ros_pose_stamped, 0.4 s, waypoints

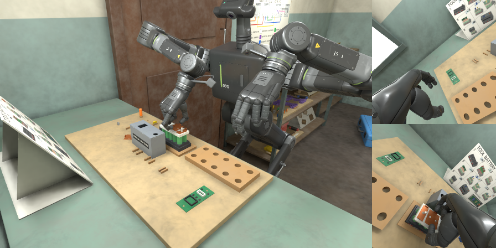R 475 33 98, -11 -8 -99, 99 -2 -11, 21, tips 16 22 107, 18 70 108, 6 45 63, -10 43 56, -22 41 51. L 483 329 211, 0 0 -100, -100 1 0, 53, tips 15 -12 125, 24 -81 126, 6 -81 125, -10 -40 66, -21 -39 59. Base. Camera 952 608 468, -61 -67 -43, -74 68 -1
right_pose: {position: {x: 0.4746, y: 0.0327, z: 0.0977}, orientation: {x: -0.711, y: -0.700, z: 0.067, w: 0.010}}
right_gripper: {position: 0.0205}
right_thumb: {thumb_x: 0.0165, thumb_y: 0.0218, thumb_z: 0.1070}
right_index: {index_x: 0.0176, index_y: 0.0698, index_z: 0.1078}
right_middle: {middle_x: 0.0062, middle_y: 0.0448, middle_z: 0.0632}
right_ring: {ring_x: -0.0101, ring_y: 0.0426, ring_z: 0.0561}
right_little: {little_x: -0.0217, little_y: 0.0415, little_z: 0.0512}
left_pose: {position: {x: 0.4829, y: 0.3290, z: 0.2105}, orientation: {x: 0.703, y: -0.711, z: 0.002, w: 0.000}}
left_gripper: {position: 0.0531}
left_thumb: {thumb_x: 0.0149, thumb_y: -0.0124, thumb_z: 0.1248}
left_index: {index_x: 0.0238, index_y: -0.0805, index_z: 0.1257}
left_middle: {middle_x: 0.0061, middle_y: -0.0806, middle_z: 0.1253}
left_ring: {ring_x: -0.0101, ring_y: -0.0400, ring_z: 0.0660}
left_little: {little_x: -0.0215, little_y: -0.0388, little_z: 0.0595}
base: {forward: 0.0000, left: 0.0000, turn_left: 0.000}

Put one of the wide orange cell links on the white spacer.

right_pose: {position: {x: 0.4747, y: 0.0334, z: 0.0918}, orientation: {x: -0.714, y: -0.699, z: 0.021, w: -0.036}}
right_gripper: {position: 0.0051}
right_thumb: {thumb_x: 0.0165, thumb_y: 0.0282, thumb_z: 0.1045}
right_index: {index_x: 0.0188, index_y: 0.0609, index_z: 0.1040}
right_middle: {middle_x: 0.0062, middle_y: 0.0449, middle_z: 0.0632}
right_ring: {ring_x: -0.0105, ring_y: 0.0422, ring_z: 0.0556}
right_little: {little_x: -0.0212, little_y: 0.0415, little_z: 0.0511}
left_pose: {position: {x: 0.4828, y: 0.3291, z: 0.2106}, orientation: {x: 0.703, y: -0.711, z: 0.001, w: 0.000}}
left_gripper: {position: 0.0537}
left_thumb: {thumb_x: 0.0148, thumb_y: -0.0125, thumb_z: 0.1248}
left_index: {index_x: 0.0238, index_y: -0.0807, index_z: 0.1257}
left_middle: {middle_x: 0.0060, middle_y: -0.0807, middle_z: 0.1253}
left_ring: {ring_x: -0.0101, ring_y: -0.0398, ring_z: 0.0661}
left_little: {little_x: -0.0212, little_y: -0.0389, little_z: 0.0595}
base: {forward: -0.0001, left: 0.0000, turn_left: 0.000}
